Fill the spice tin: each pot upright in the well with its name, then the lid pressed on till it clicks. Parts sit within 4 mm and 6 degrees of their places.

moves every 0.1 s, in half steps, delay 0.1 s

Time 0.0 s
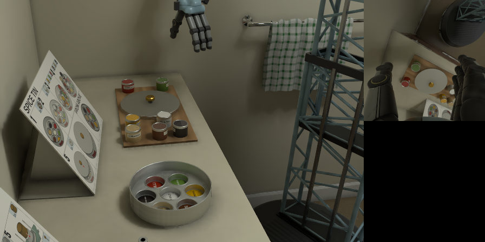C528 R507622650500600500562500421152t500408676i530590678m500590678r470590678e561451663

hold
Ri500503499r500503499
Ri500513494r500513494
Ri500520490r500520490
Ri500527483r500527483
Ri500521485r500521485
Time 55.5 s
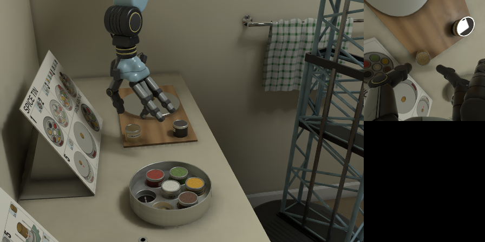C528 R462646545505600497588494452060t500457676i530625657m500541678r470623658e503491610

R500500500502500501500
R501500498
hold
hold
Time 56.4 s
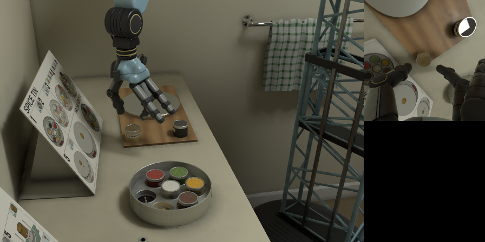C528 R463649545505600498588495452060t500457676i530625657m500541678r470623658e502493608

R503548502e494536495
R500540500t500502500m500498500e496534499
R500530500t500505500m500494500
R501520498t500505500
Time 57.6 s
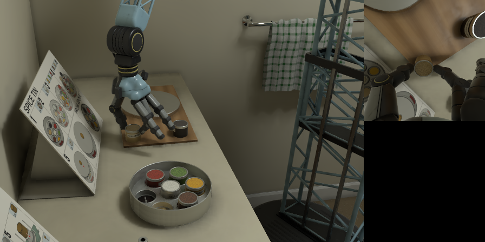C528 R463660545505600498588495452046t500463676i530621660m500532678r470619662e501501607

R500470500i500494505m500496499
R500444500i500494504m500495499
R504422495e512444514
R509420470
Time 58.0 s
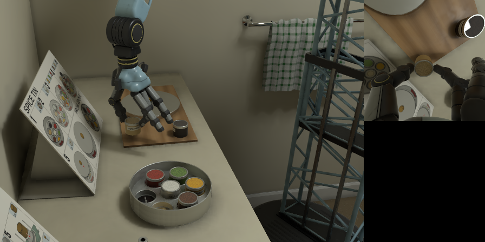C528 R463649545504600498588495452046t500463676i530613665m500532678r470618663e503492608

R518436441
R525464414500502500500
R529486398e485494435
R531496396
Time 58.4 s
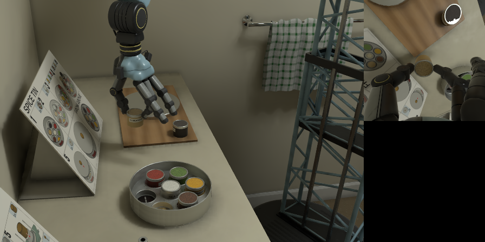C528 R468640528504600498587496451046t500463676i530613666m500532678r470619662e501485598

R529500398
R531502396498502499500e486510421
R532504395e488516425
R531504396e490518421
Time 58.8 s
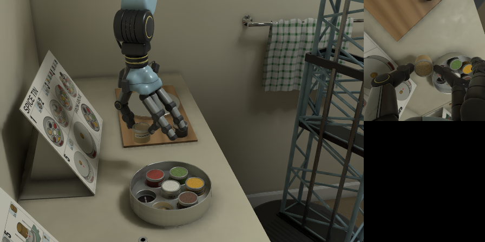C528 R475640505505600497586495450046t500463676i530613666m500532678r470619662e498486581

R532506395500500500500e494516416
R532508395e497518416
R533508396500502500500e500520418
R532508397e503522418
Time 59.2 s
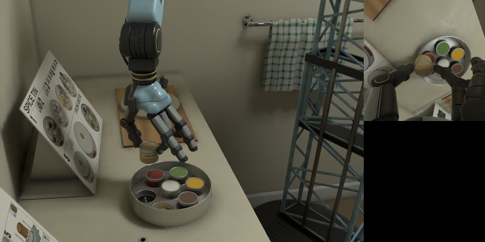C528 R482642482505600498586495449046t500463676i530613666m500532678r470619662e497491563

R531510399e505524417
R528510404499500502500e508522424
R525508414499502502500e509520433
R519506440e507518453
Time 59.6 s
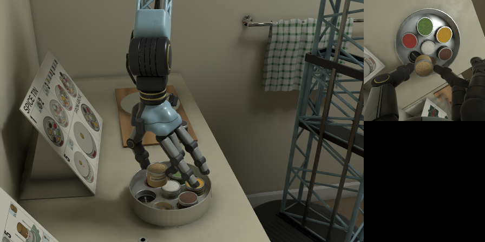C528 R488644461505600498585495448046t500463676i530613666m500532678r470619662e499496546

R511504464
R505500484
hold
hold
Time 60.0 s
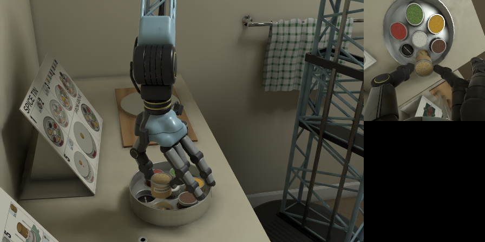C528 R490645456504600497585495448046t500463676i530613666m500532678r470619662e500497542

hold
hold
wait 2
R502510501
R502522501
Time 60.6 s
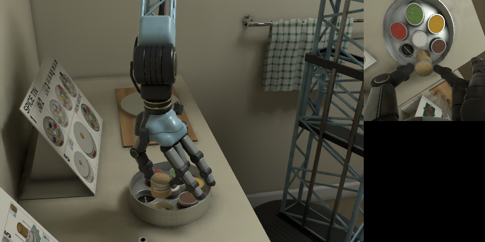C528 R490645456504600497585495448046t500463676i530613666m500532678r470619662e500498542

R503540500
R502550497
R501546498
R502536501e499532494
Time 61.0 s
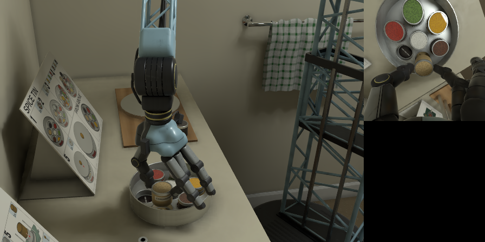C528 R490654456505600497585495448046t500463676i530613666m500532678r470619662e500505539

R500526500
R499524502
R500520500
R501516498
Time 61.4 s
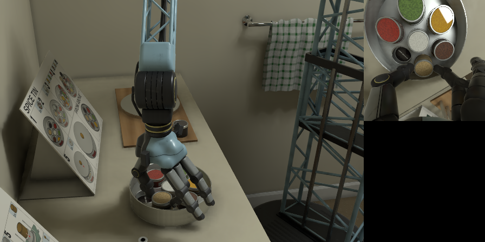C528 R490660456505600497585495448046t500463676i530613666m500532678r470619662e500509538

R500508500
hold
hold
hold
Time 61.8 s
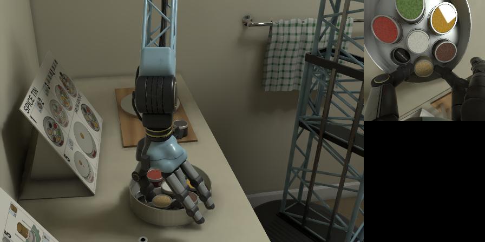C528 R490662456504600497585495448046t500463676i530613666m500532679r470619662e500510538

hold
Rt500502500m500497500
R500500500t500500499m500499500
R500498500t500499500m500501500
R500494500t500499500
R500486500t500499500m500501500
R502474501t500498500m500501500
R501446506t500496500m500504500e497460518
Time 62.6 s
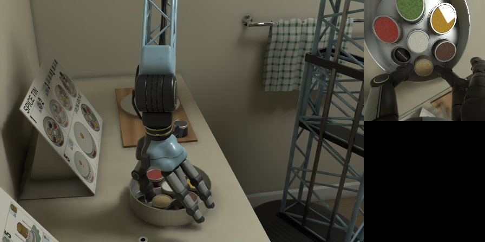C528 R490660456504600497585495448049t500462676i530613666m500534679r470619662e500507539

R501424516500502500500t500499500i500505497m500503500r500502498e497438532
R505428548500510500500t500497500i500508494m500505500r500504496e496428546
R509448580501516498500t500496500i500508494m500505499r500505496e497428559
R510470601501520498500t500497500i500506495e497440569
